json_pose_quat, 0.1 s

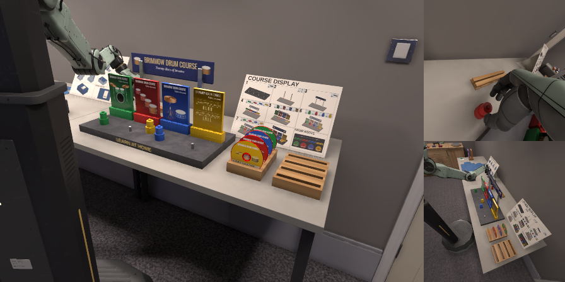R 780 -71 78, 0 0 -100, 1 -100 0, 45, tips 20 24 149, 31 88 150, 8 88 150, -13 48 80. Base. Camera -652 -425 485, 91 -4 -41, -2 -100 4
{"arm": {"position": [0.780, -0.071, 0.078], "rotation": [0.001, 1.000, 0.007, 0.000], "gripper": 0.045, "thumb": [0.020, 0.024, 0.149], "index": [0.031, 0.088, 0.150], "middle": [0.008, 0.088, 0.150], "ring": [-0.013, 0.048, 0.080]}, "base": [0.000, 0.000, 0.000]}

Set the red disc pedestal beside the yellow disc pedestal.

{"arm": {"position": [0.780, -0.071, 0.069], "gripper": 0.042, "thumb": [0.020, 0.026, 0.149], "index": [0.031, 0.084, 0.150], "middle": [0.008, 0.086, 0.150], "ring": [-0.014, 0.048, 0.080]}}
